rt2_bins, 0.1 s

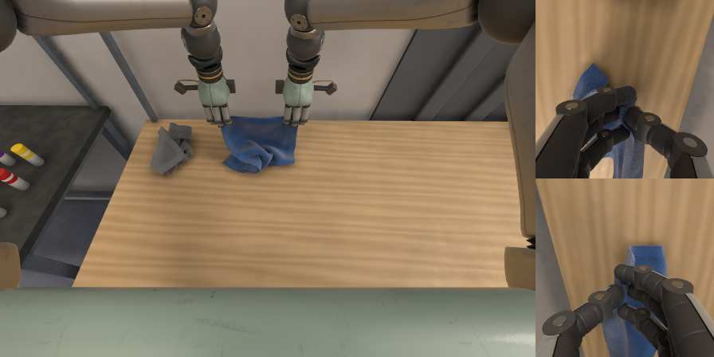R 626 -76 949, 8 0 -100, -100 -1 -8, 2, tips 0 -10 144, 23 0 145, 0 10 148, -23 -2 145. L 624 136 951, 7 0 -100, 100 0 7, 2, tips 0 9 143, 23 1 144, 0 -10 147, -23 0 145. Base. Head 0 57. Camera 126 0 1404, 54 0 -84, 0 -100 0

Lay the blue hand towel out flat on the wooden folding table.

0 128 128 128 128 128 128 255 128 128 128 128 128 128 128 128 128 128 128 128 128 128 128 128 128 128 255 128 128 128 128 128 128 128 128 128 128 128 128 128 128 128 128 128
